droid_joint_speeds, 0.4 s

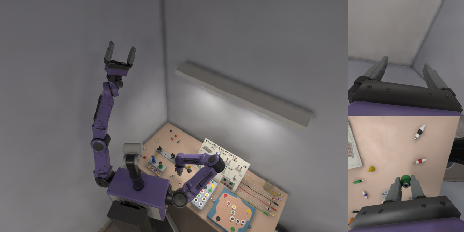R joints 123 39 36 127 -70 -59 14, 382 -172 86, 0 0 -100, -97 24 0, 26. L joints 165 4 76 25 66 2 -17, 341 89 1160, 36 -32 87, 69 -54 -48, 94. Torso joints 744. Base. Camera -369 -332 1577, 66 18 -73, 26 -97 -1

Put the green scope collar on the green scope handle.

[-0.12, -0.26, 0.33, -0.17, 0.22, -0.16, -0.51, 0.98, 0.01, 0.00, -0.04, -0.01, 0.03, -0.01, 0.01, 0.00, 0.000, 0.000, 0.000, 0.000]
